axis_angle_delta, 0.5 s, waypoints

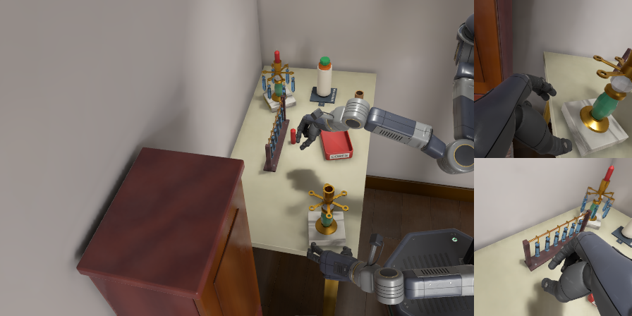R 581 -179 173, 48 14 -87, 28 -96 0, 7, tips 15 31 124, 15 63 125, 6 44 74, -10 40 66, -21 39 60. L 548 156 73, -4 -77 -64, -99 12 -9, 76, tips 15 -1 125, 24 -92 126, 6 -92 125, -10 -40 66, -21 -39 60. Base. Camera 724 829 1215, 5 -68 -73, -99 5 -11

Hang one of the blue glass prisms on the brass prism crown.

right position: 2.3 -10.0 -2.8; rotation: 0.00 -0.30 -0.95 33.1; gripper: 0.9; thumb: 0.0 -0.1 0.0; index: 0.0 0.1 0.0; middle: 0.0 0.0 0.0; ring: 0.0 0.0 0.0; little: 0.1 0.0 0.0
left gripper: 7.6; thumb: 0.0 0.0 0.0; index: 0.0 0.1 0.0; middle: 0.0 0.0 0.0; ring: 0.0 0.0 0.0; little: 0.0 0.0 0.0
base: 0.0 0.0 0.0
